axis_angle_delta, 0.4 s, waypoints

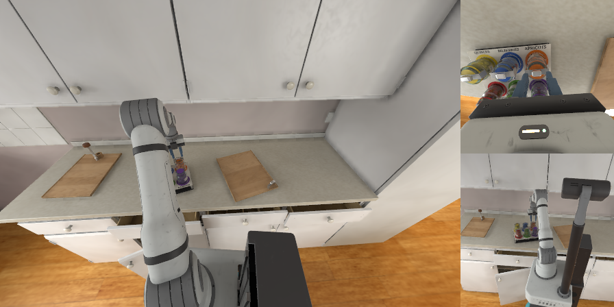R 268 -579 154, 0 1 -100, -92 -39 0, 36. Base. Head -87 41. Camera -72 66 742, 4 -75 -66, -100 -5 0

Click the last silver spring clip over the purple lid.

position: -13.4 3.6 1.4; rotation: 0.03 -0.04 1.00 5.2; gripper: 3.9
base: 0.0 0.0 0.0
